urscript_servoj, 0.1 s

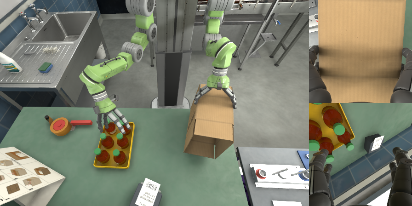R joints 28 -9 77 45 62 -105 -54, 613 -339 242, 57 24 -79, 28 84 46, 126, tips 18 -74 147, 18 74 147, -18 74 147, -18 -74 146. L joints -10 -37 88 74 40 -125 125, 509 140 263, 43 -1 -90, -26 -96 -12, 126, tips 18 86 138, 18 -86 138, -18 -90 136, -18 89 136. Torso joints 828. Base. Camera 939 -124 897, -58 -3 -82, 1 100 -5
servoj([0.4808, -0.1625, 1.3406, 0.7860, 1.0760, -1.8260, -0.9507]) # right
rq_move(0) # right
set_thumb([0.018, -0.074, 0.147]) # right
set_index([0.018, 0.074, 0.147]) # right
set_middle([-0.018, 0.074, 0.147]) # right
set_ring([-0.018, -0.074, 0.146]) # right
servoj([-0.1704, -0.6382, 1.5367, 1.2931, 0.6921, -2.1733, 2.1777]) # left
rq_move(0) # left
set_thumb([0.018, 0.086, 0.138]) # left
set_index([0.018, -0.086, 0.138]) # left
set_middle([-0.018, -0.090, 0.136]) # left
set_ring([-0.018, 0.089, 0.136]) # left
set_torso([0.828])
set_base([0.000, 0.000, 0.0000])

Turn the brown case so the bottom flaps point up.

servoj([0.4806, -0.1618, 1.3398, 0.7855, 1.0755, -1.8253, -0.9511]) # right
servoj([-0.1818, -0.6146, 1.4731, 1.4006, 0.6634, -2.1395, 1.8020]) # left
set_thumb([0.018, 0.076, 0.143]) # left
set_index([0.018, -0.066, 0.147]) # left
set_middle([-0.018, -0.067, 0.146]) # left
set_ring([-0.018, 0.066, 0.146]) # left
set_base([0.000, 0.000, 0.0006])
